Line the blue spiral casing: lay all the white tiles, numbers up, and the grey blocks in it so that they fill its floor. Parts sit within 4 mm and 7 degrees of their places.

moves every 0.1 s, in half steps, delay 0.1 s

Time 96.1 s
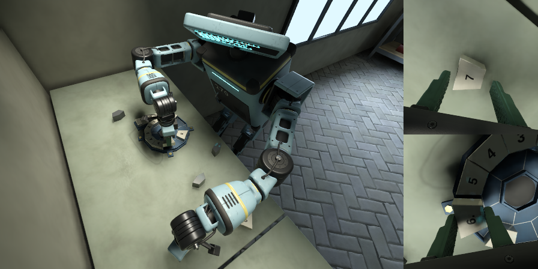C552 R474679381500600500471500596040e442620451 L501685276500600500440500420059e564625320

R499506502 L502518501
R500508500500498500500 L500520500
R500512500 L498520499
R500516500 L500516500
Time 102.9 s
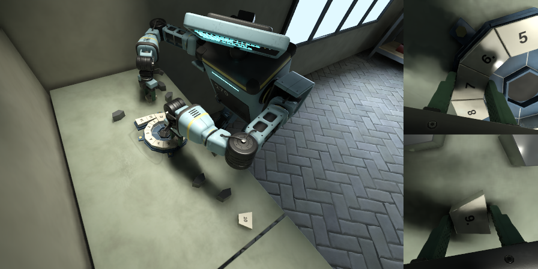C552 R439689467500600500574500433049e448624543 L484687385500600500429500570043e541625334

R500500500500500500490
R500500500500500500490
R500500500500500500490
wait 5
L500502500500498500510
L500502500500498500508
hold
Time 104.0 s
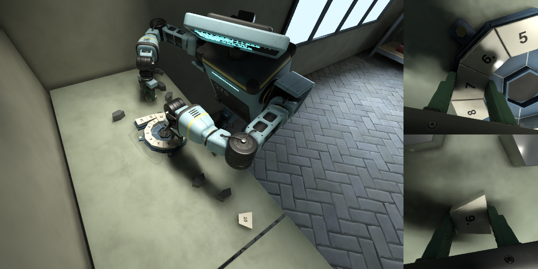C552 R439689467500600500574500433049e448624543 L484687385500600500428500570043e541625334

hold
R500494500 L500494500
R500486500 L500486500
R500468500 L502470497
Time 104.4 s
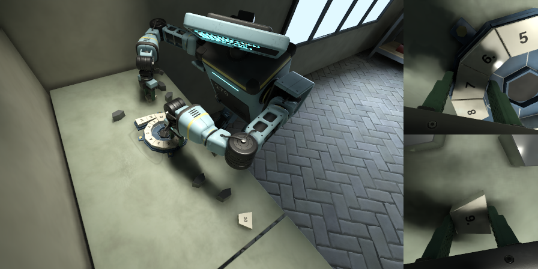C552 R439688467500600500574500433049e448624543 L484686386500600500428500569051e541624334

R500446500 L510454490
R507438493500496500500 L525454471500494500518
R517444482500490500500 L544470446500488500500e554478459
R531462461500482500500 L561488421500484500500e582486444
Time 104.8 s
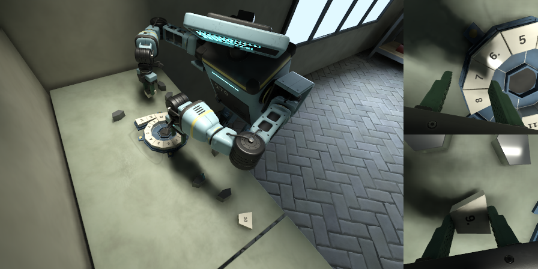C552 R440677466500600499576500435049e448623543 L488678381500600500426500567062e544621331

R549480439500472500500 L575498404500482500500e601494441
R565494423503462499500 L583502397500480500500e616502443
R573498414500458500500e449480397 L584498395500478500500e621504454
R576500409500456500500e455480385 L585500393500478500500e627504463
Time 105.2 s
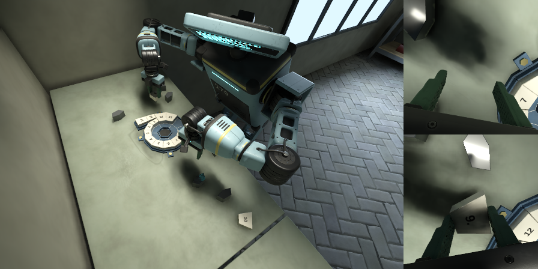C552 R452674452500600500589500454049e440620531 L504677360499600500417500556069e566619319

R576500409500456500500e462484375 L585500396500478500500e625502476
R576500409498456499500e474488368 L584500395498478499500e626502486
R576500409498456499500e486490367 L584500395498478499500e619506496
R575500411500456500500e497494365 L584500395500478500500e612506506
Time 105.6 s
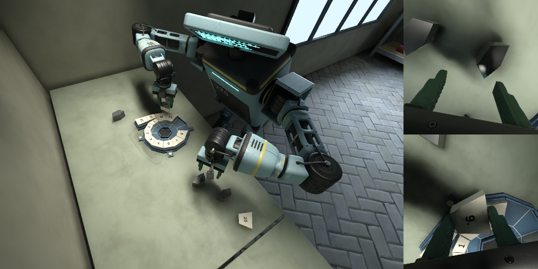C552 R471674429500600500600500491049e431615495 L526677334500600500408500538069e601620313

R575504411500456500500e508498368 L584500395500480500500e602504514
R571510417498460499500e518502381 L584502395500480500500e594504518
R559518431498466499500e519510404 L584506395500478500500
R543520452498476499500e519508433 L577516405498480499500
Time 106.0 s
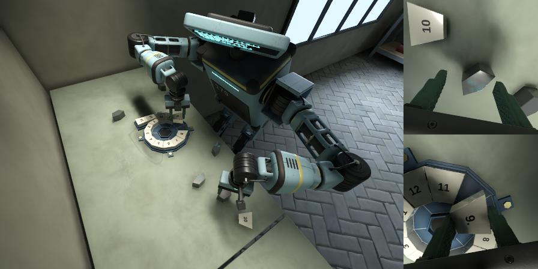C552 R486676412500600500598500521049e435616469 L545678310499600500403499523069e622622317

R522514474500486500500e510510463 L564528420498484499500
R508504488e506502485 L545528441500488500500
R501504498 L526524469500492500500
L507508486
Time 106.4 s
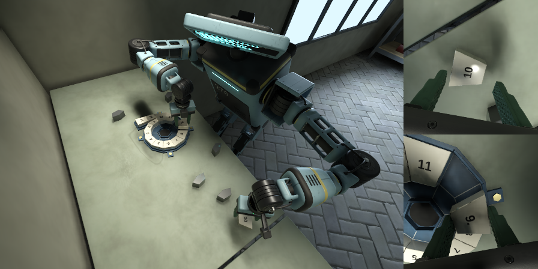C552 R489678408500600500596500528049e436617464 L556683297499600500401499514069e630623320

L502506497
hold
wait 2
R501500503500498500500 L500502500
L500506500
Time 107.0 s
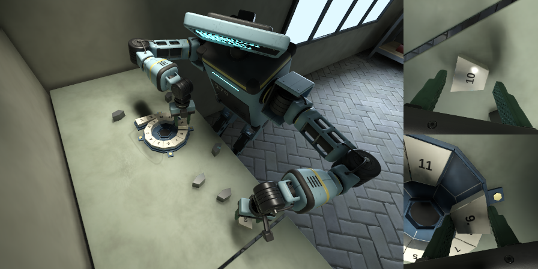C552 R489679408500600500596500527049e436617464 L556684297500600500401500513069e630623320

R501502503 L500512500
R501506503 L500518500
R499510502 L500520500
R500512500 L500518500
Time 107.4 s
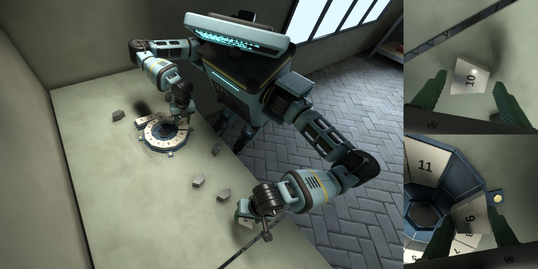C552 R489679409500600500596500528049e436618464 L556687297500600500401500513069e630624320

R500514500 L500514500
R500516500 L500508500
R500518500
R500518500
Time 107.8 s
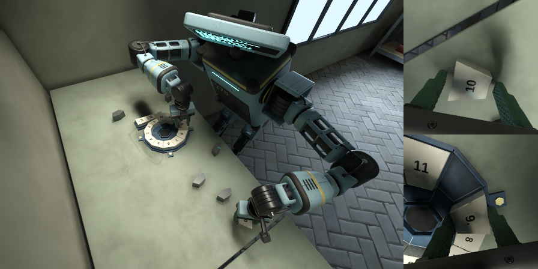C552 R489683409500600500596500528049e436621464 L556690297500600500401500513069e630624320

R501514498
R501510498
hold
hold
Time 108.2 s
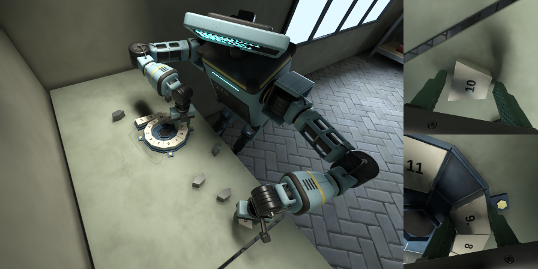C552 R489687408500600500596500528049e436622463 L556690297500600500401500513069e630624320

R500500500500500500510 L500500500500500500460
R500500500500500500508 L500500500500500500460
L500500500500500500460
L500502500500500500490
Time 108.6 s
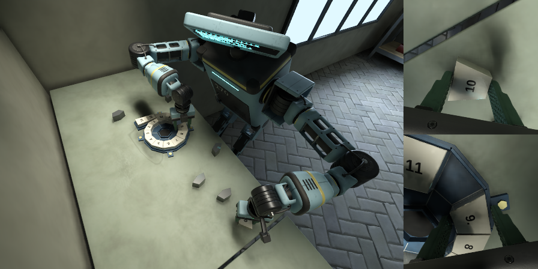C552 R489687408500600500596500528056e436622463 L556690297500600500401500513052e630624320

L500502500500500500490
L500502500501500498490
hold
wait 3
R500490500 L500492500
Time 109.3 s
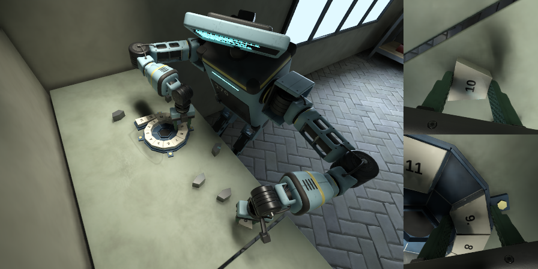C552 R489687408500600500596500528057e436622463 L556690297500600500401500513051e629624320

R499478502 L500480500500500500500
R492464502 L500456500
R477456501 L499438504
R448466501 L494434513500498500500
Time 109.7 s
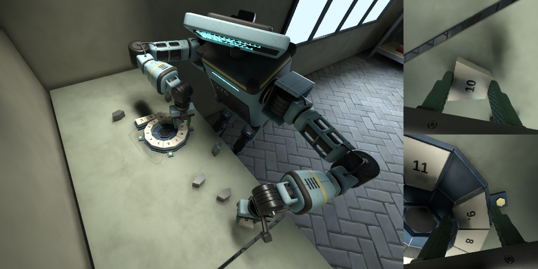C552 R488681408500600500596500528057e436618466 L556683297500600500401500513051e630623320

R417484501 L484446528500494500500
R390496505e484496566 L467468555500488500500
R373500505 L453488579501482498500
R368500505 L441496598501478498500
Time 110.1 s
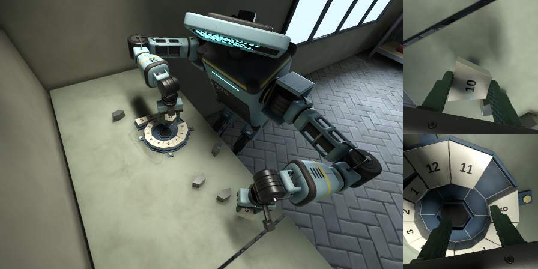C552 R472677409500600500596500528057e433617475 L552674304500600500400500508051e628622320

R371502504 L437500607501476498500e439490480
R387500503 L436500611500476500500e426484481
R411500502 L435500610502474501500
R444500501 L435500613503474499500
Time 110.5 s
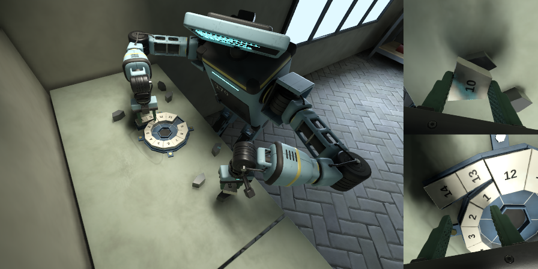C552 R442677410501600500596499528057e431619486 L537674329500600499401500488051e610619314

R473500501 L433500612501476498500
R490500500 L435500610500476500500e384488500
L435498610502474501500e381484511
L436498611502474501500e376490522
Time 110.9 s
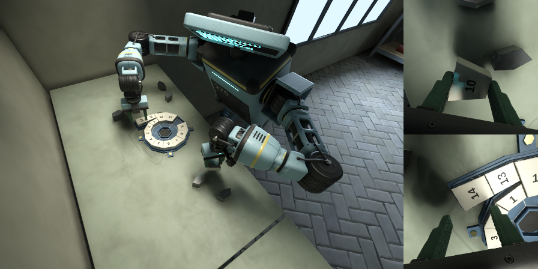C552 R436677410500600500596500528057e431619487 L523674351500600499404500472051e590618314

L436500611500474500500e374492533
L435500610500474500500e375492545
L435498610503476499500e384492554
L433498612503476499500
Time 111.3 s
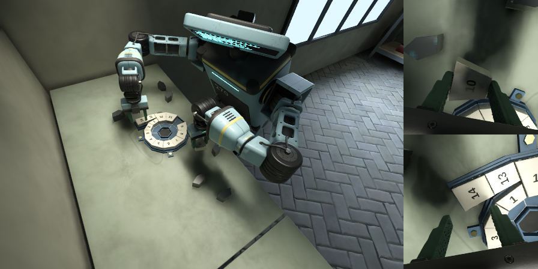C552 R436677410500600500596500528057e431619487 L509674375500600499411500454051e562616321

L435500610500474500500
L435502610500474500500
L437508607502476501500
L444516593502480501500e430504581
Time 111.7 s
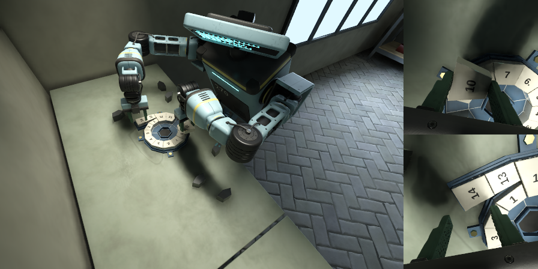C552 R436677410500600500596500528057e431619487 L494674400501600499422500438051e538615337

L455524573502484501500
L471520546501488503500
L485512521
L495504504500498500500
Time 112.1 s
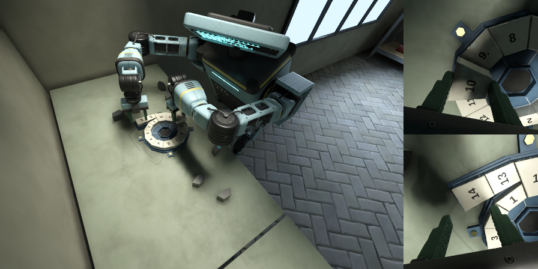C552 R436677410500600500596500528057e431619487 L484679417500600500430500428051e525618353

hold
hold
hold
L502500501
L503502502
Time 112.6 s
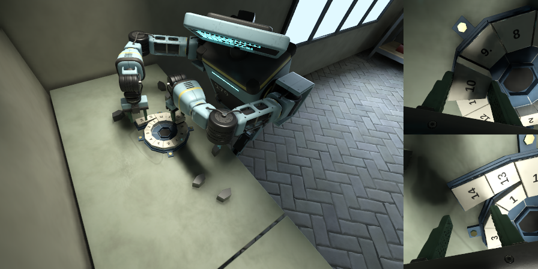C552 R436677410500600500596500528057e431619487 L483680417500600500431500428051e525618353

L502508501
L500512500
L498516499
L497516498
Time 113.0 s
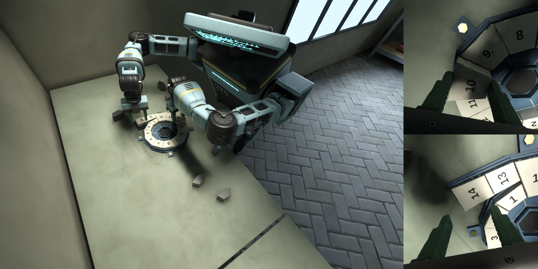C552 R436677410500600500596500528057e431619487 L484682417500600499431500428051e525620353

L497518498
L498516499
L500514500
L500510500
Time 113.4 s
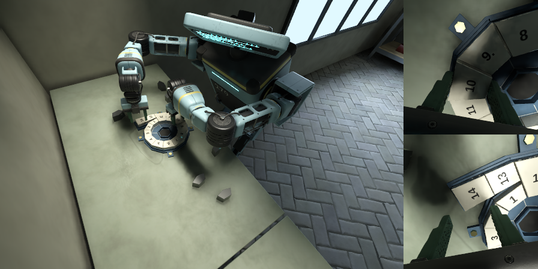C552 R436677410500600500596500528057e431619487 L483686417500600500431500428051e525622353

hold
L500500500
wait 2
L500500500500500500510
L500500500500500500508
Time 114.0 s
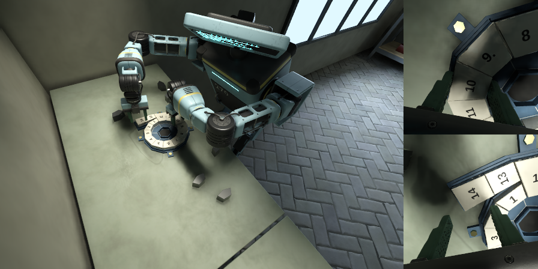C552 R436677410500600500596500528057e431619487 L483687417500600500431500428051e525622353

hold
hold
L500496500
L500486500
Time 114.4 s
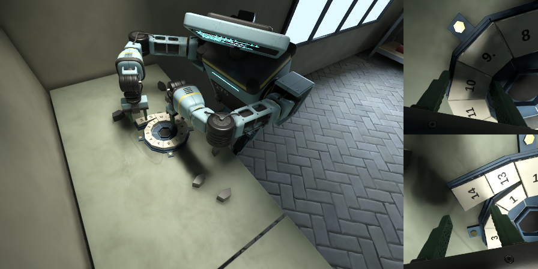C552 R436677410500600500596500528057e431619487 L483687417500600500431500428059e525622353

L503472495500502500500
L508456488500506500500
R504500498500498500500 L519458469500518500500e521474469
R509500497500494500500e501496496 L533476440500532500500e540480445
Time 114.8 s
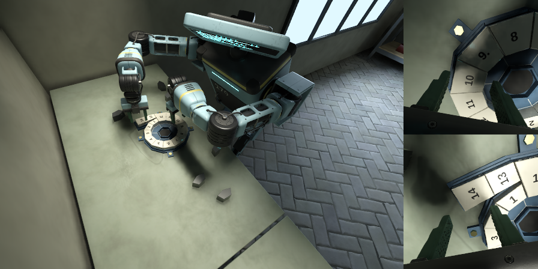C552 R436677410500600500596500528057e431619487 L484679415500600500428500431059e526619352

R527500489500482500500 L546490415500544500492e562490424
R553498478500464500500 L555496397500556500500e577500415
R582502471500446500495 L562502387500560500500e594504412
R601500465500430500500 L563500386500562500500e605504417
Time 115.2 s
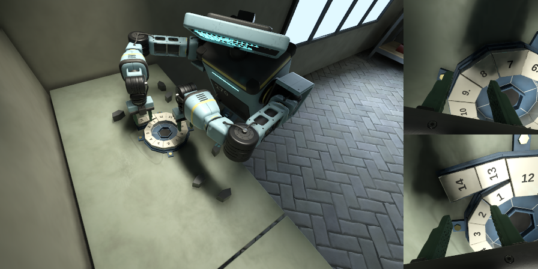C552 R447678406500600500585500553051e432619481 L497678392500600500406500467051e544617331

R612496460500422500500 L563498386500562500500e613502427
R616502461500420500500 L563502386498562499500e619504436
R616500461500420500500 L564500384497564501500e621502450
R616500461500420500500 L563500386497564501500
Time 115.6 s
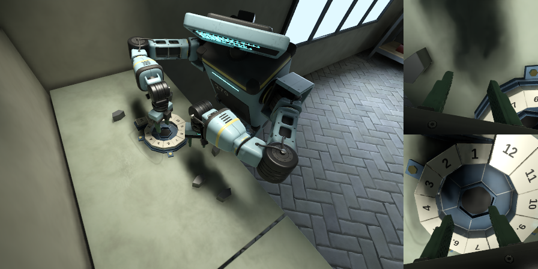C552 R470677398500600500546500589052e434618469 L510677370500600500400500508051e564618320

R617500459500420500500 L563500386498562499500
R617500459500420500500 L564500384500562500500
R616500461500420500500 L562500385499564502500e615504494
R615500462500420500500 L560502386497564501500e605504502
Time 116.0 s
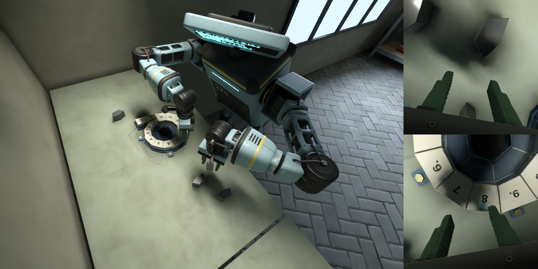C552 R496677389500600500486500599052e443618449 L524677345500600501415500553051e592620313

R614500461500420500500 L557506396497558501500e589506508
R615502460500420500500 L548514412498548499500e566508509
R607506464498426499500 L534514436498536499500e543506508
R588512470499440497500 L518510466500520500500
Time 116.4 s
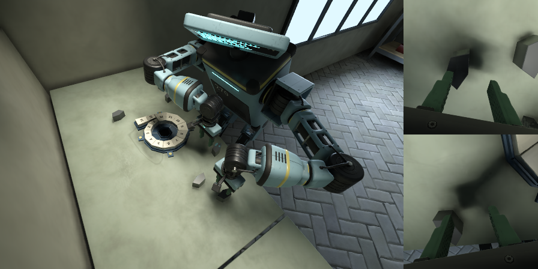C552 R524678380500600500427500568052e463619427 L537680322500600500444500583051e614621315

R562514480501456498500 L507504486499508502500
R534510489500476500500
R513504495498490499500
R504502498498496499500
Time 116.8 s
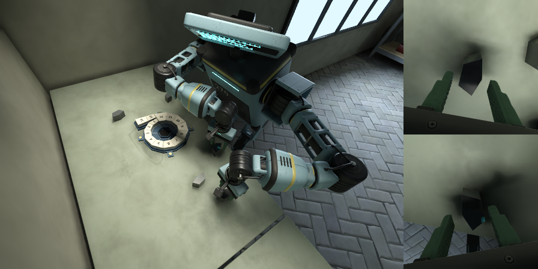C552 R533680377500600500414500550052e470621422 L538680321500600500447500585051e615622316

hold
hold
hold
R497502501
R496506502
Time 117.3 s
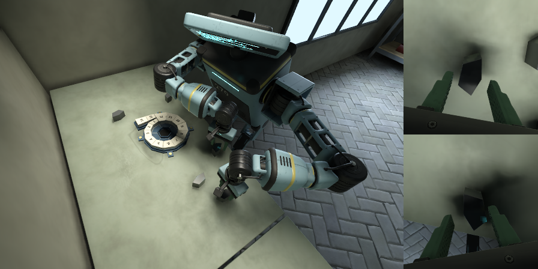C552 R533680377500600500413500550052e470621422 L538680321500600500447500585051e615622315

R495512504
R495516504
R496518502
R500516500
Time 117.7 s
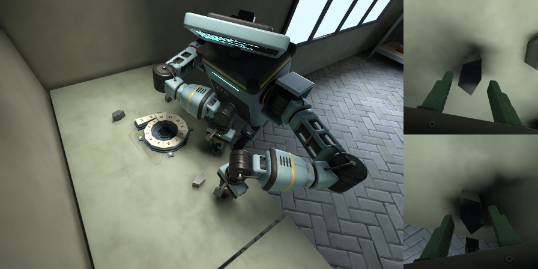C552 R532684377500600500413500550052e469623422 L538680321500600500447500585051e615622315

R500512500
R500508500
hold
hold
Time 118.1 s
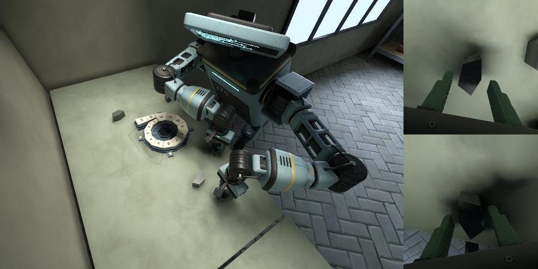C552 R532685377500600500413500550052e469624422 L538680321500600500447500585051e615622315

R500500500500500500460
R500500500500500500460
R500500500500500500460
R500500500500500500466
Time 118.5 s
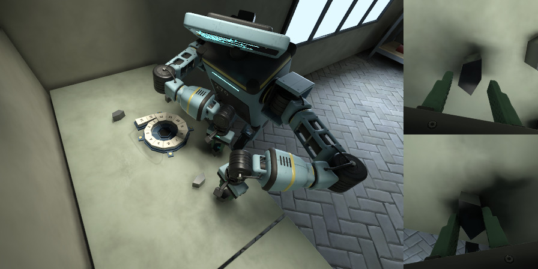C552 R532686377500600500413500550034e469624422 L538680321500600500447500585051e615622315

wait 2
R500490500
R499478502500502500500
R491458503500510500500
R481440506500522500500
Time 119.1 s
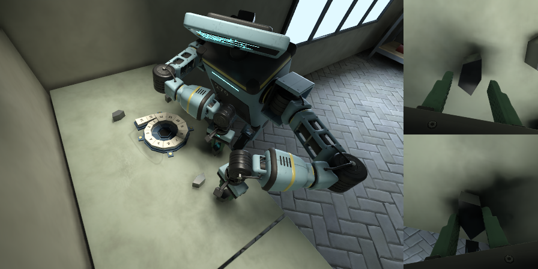C552 R532682378500600500414500551034e469621423 L538680321500600500447500585051e615622315

R463438516500544500500
R445450523500564500500
R430470528500580500500
R424488530503588499500
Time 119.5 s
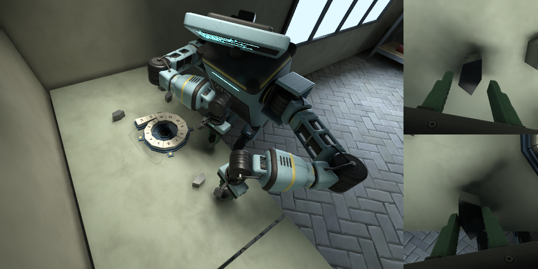C552 R522670381500600499440501580034e459615430 L538680321500600500447500585051e615622315

R423496532503592499500e448484554
R424500530500592500500
R424500530500592500500
R421500531500592500500 L500500500
